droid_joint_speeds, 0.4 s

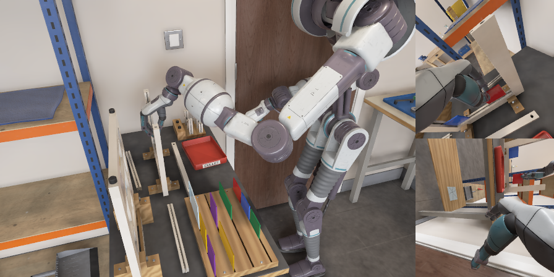R joints -38 6 -5 134 -28 -38 -25, 300 -269 -20, 37 -63 -69, 86 52 -1, 119, tips 21 -14 152, 30 130 154, 6 130 154. L joints 54 19 -55 94 16 -87 56, 737 -13 137, 1 2 -100, -100 -8 -1, 0, tips 23 -51 153, 31 -69 151, 6 -69 155. Torso joints 568. Base. Camera 643 1110 774, -9 -85 -53, -99 13 -4

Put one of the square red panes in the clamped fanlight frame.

[0.00, 0.00, 0.00, 0.00, 0.01, 0.00, 0.00, 0.00, 0.000, 0.000, 0.000, 0.000, 0.000, 0.000, 0.000, 0.000, 0.000, -0.01, -0.06, -0.02, -0.14, -0.03, 0.10, 0.00, 1.00, 0.000, 0.000, 0.000, 0.000, 0.000, 0.000, 0.000, 0.000, 0.000, 0.000, 0.000, 0.000, 0.000]
